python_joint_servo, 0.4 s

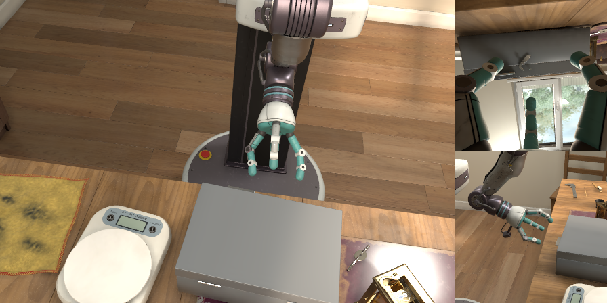R joints -3 83 140 -106 -54, 434 20 84, 90 4 -44, 22 82 52, 84, tips 0 -44 123, 50 29 124, -39 22 123. Torso joints 665. Camera 949 -30 703, -66 -5 -75, -13 99 5
arm.servo_j([-0.050, 1.440, 2.435, -1.851, -0.947])
arm.gripper.move(0.084)
arm.move_thumb(0.000, -0.044, 0.123)
arm.move_index(0.050, 0.029, 0.124)
arm.move_middle(-0.039, 0.022, 0.123)
torso.move(0.665)

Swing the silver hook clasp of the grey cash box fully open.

arm.servo_j([-0.046, 1.429, 2.410, -1.847, -0.791])
arm.gripper.move(0.085)
arm.move_middle(-0.039, 0.023, 0.123)
